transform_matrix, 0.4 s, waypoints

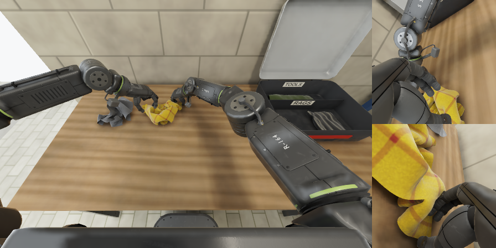R 693 40 15, 25 -7 -97, 39 92 3, 30, tips 13 18 104, 20 61 105, 5 61 105, -9 34 56, -18 33 50. L 507 148 167, 3 -5 -100, -51 86 -5, 35, tips 12 -16 105, 20 -63 105, 5 -63 105, -8 -34 55, -18 -32 50. Base. Head 0 52. Camera 130 2 549, 61 0 -79, 0 -100 0
right matrix: -0.884 0.395 0.250 0.693 0.390 0.918 -0.071 0.040 -0.258 0.035 -0.966 0.015; gripper: 0.030; thumb: 0.013 0.018 0.104; index: 0.020 0.061 0.105; middle: 0.005 0.061 0.105; ring: -0.009 0.034 0.056; little: -0.018 0.033 0.050
left matrix: -0.861 -0.508 0.031 0.507 -0.509 0.860 -0.045 0.148 -0.004 -0.055 -0.998 0.167; gripper: 0.035; thumb: 0.012 -0.016 0.105; index: 0.020 -0.063 0.105; middle: 0.005 -0.063 0.105; ring: -0.008 -0.034 0.055; little: -0.018 -0.032 0.050
base: 0.000 0.000 0.000
head: 0.000 0.907

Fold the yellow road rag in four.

right matrix: -0.884 0.395 0.250 0.694 0.390 0.918 -0.071 0.040 -0.258 0.035 -0.966 0.010
left thumb: 0.013 -0.015 0.105
